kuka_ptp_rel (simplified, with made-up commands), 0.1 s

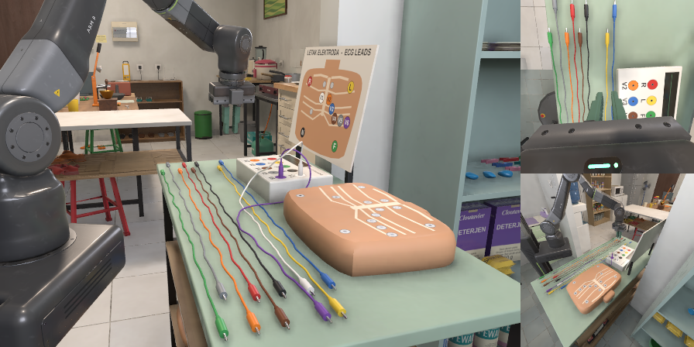R joints 22 44 70 9 60 126, 595 -257 151, 15 8 -99, 47 -88 0, 14. Torso joints 445. Camera -551 -450 342, 96 9 -26, 10 -100 0

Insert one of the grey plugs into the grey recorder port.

PTP_REL {A1 -1.23, A2 -0.70, A3 2.40, A4 6.21, A5 -5.16, A6 -2.61}
